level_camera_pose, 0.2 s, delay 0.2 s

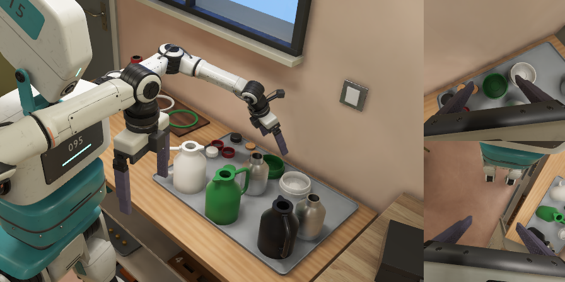R -110 672 758, 0 100 0, 47 0 88, 128. L 278 964 1372, 41 89 21, 45 0 -89, 120. Base. Camera 1107, 3 58 82, 100 -5 0
R472668440500600500547500588128 L569741593541589521545500411120 B500500500

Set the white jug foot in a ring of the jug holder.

L585748575545588516533500406120
